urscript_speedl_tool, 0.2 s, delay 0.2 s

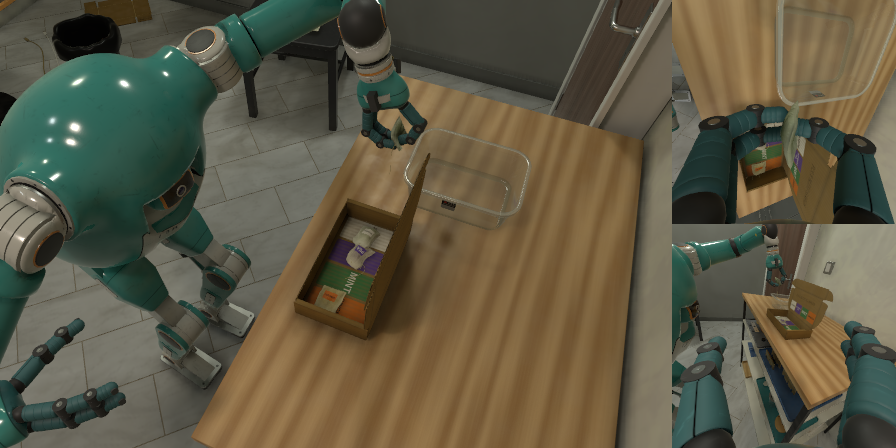R -317 642 235, 77 7 64, 63 -28 -73, 126, tips 0 -75 146, 12 74 147, -12 74 147. L 116 665 649, 32 93 -17, 85 -36 -38, 0, tips 0 11 129, 12 -5 130, -12 -3 131. Base. Camera 818, 0 82 58, 100 -1 0

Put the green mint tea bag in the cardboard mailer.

speedl(in_tool([0.000, 0.000, 0.000, 0.00, 0.00, 0.00]), a=5) # right
rq_move(0) # right
set_thumb([0.000, 0.000, 0.000]) # right
set_index([0.000, 0.000, 0.000]) # right
set_middle([0.000, 0.000, 0.000]) # right
speedl(in_tool([-0.262, -0.042, 0.054, 0.02, 0.02, -0.05]), a=5) # left
rq_move(255) # left
set_thumb([0.000, 0.000, 0.000]) # left
set_index([0.000, 0.000, 0.000]) # left
set_middle([0.000, 0.000, 0.000]) # left
set_base([0.000, 0.000, 0.00])
